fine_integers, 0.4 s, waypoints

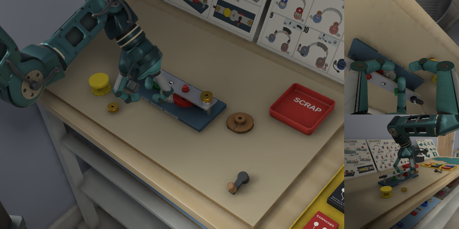R 377 -208 70, 0 -1 -100, 47 88 -1, 36, tips 0 -26 137, 23 13 136, -23 13 136. Base. Camera -441 -454 894, 67 16 -72, 13 -99 -9
37661,-20763,6970,7674,30416,-215,3563,0,-2584,13680,2269,1310,13614,-2278,1315,13623,0,0,0

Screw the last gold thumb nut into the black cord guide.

38165,-11509,3906,9222,30028,-74,3441,0,-2578,13680,2261,1348,13607,-2270,1353,13615,-1,1,-4
